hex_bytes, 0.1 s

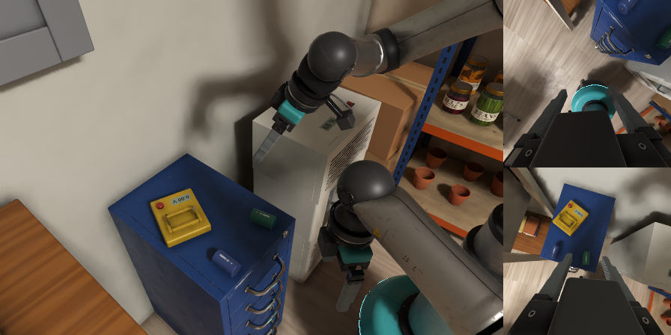R 29 432 517, -38 90 19, 47 1 88, 58. L 141 540 292, 0 100 0, -10 0 100, 80. Camera 1303, 0 69 73, 100 0 0

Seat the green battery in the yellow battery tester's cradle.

7D180085D800800800466801801870800800800000
